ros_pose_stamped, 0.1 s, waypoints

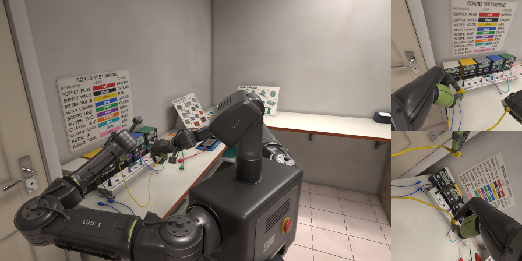R 563 -103 180, 48 -17 -86, 79 50 34, 1, tips 14 34 124, 16 56 126, 6 45 63, -10 43 56, -22 42 51. L 554 67 266, 36 -52 -78, -91 -38 -17, 0, tips 16 -36 124, 16 -57 125, 7 -45 63, -10 -43 56, -22 -42 51. Base. Camera -286 483 665, 68 -66 -32, -71 -71 -2
right_pose: {position: {x: 0.5632, y: -0.1025, z: 0.1800}, orientation: {x: 0.496, y: 0.827, z: 0.052, w: 0.258}}
right_gripper: {position: 0.0012}
right_thumb: {thumb_x: 0.0137, thumb_y: 0.0345, thumb_z: 0.1243}
right_index: {index_x: 0.0161, index_y: 0.0563, index_z: 0.1259}
right_middle: {middle_x: 0.0064, middle_y: 0.0451, middle_z: 0.0631}
right_ring: {ring_x: -0.0098, ring_y: 0.0430, ring_z: 0.0560}
right_little: {little_x: -0.0219, little_y: 0.0421, little_z: 0.0511}
left_pose: {position: {x: 0.5537, y: 0.0670, z: 0.2659}, orientation: {x: 0.767, y: -0.547, z: 0.316, w: 0.111}}
left_gripper: {position: 0.0004}
left_thumb: {thumb_x: 0.0159, thumb_y: -0.0356, thumb_z: 0.1244}
left_index: {index_x: 0.0159, index_y: -0.0570, index_z: 0.1251}
left_middle: {middle_x: 0.0068, middle_y: -0.0450, middle_z: 0.0631}
left_ring: {ring_x: -0.0098, ring_y: -0.0426, ring_z: 0.0564}
left_little: {little_x: -0.0219, little_y: -0.0420, little_z: 0.0512}
base: {forward: 0.0000, left: 0.0000, turn_left: 0.000}

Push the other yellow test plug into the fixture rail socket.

right_pose: {position: {x: 0.5687, y: -0.1194, z: 0.2093}, orientation: {x: 0.546, y: 0.805, z: 0.086, w: 0.215}}
right_gripper: {position: 0.0000}
right_thumb: {thumb_x: 0.0157, thumb_y: 0.0435, thumb_z: 0.1223}
right_index: {index_x: 0.0175, index_y: 0.0474, index_z: 0.1230}
right_middle: {middle_x: 0.0064, middle_y: 0.0450, middle_z: 0.0637}
right_ring: {ring_x: -0.0099, ring_y: 0.0430, ring_z: 0.0558}
right_little: {little_x: -0.0216, little_y: 0.0422, little_z: 0.0510}
left_pose: {position: {x: 0.5819, y: 0.0489, z: 0.3036}, orientation: {x: 0.801, y: -0.495, z: 0.308, w: 0.139}}
left_thumb: {thumb_x: 0.0168, thumb_y: -0.0424, thumb_z: 0.1224}
left_index: {index_x: 0.0170, index_y: -0.0514, index_z: 0.1230}
left_middle: {middle_x: 0.0065, middle_y: -0.0451, middle_z: 0.0632}
left_ring: {ring_x: -0.0099, ring_y: -0.0426, ring_z: 0.0561}
left_little: {little_x: -0.0216, little_y: -0.0420, little_z: 0.0512}
base: {forward: 0.0000, left: 0.0005, turn_left: -0.001}
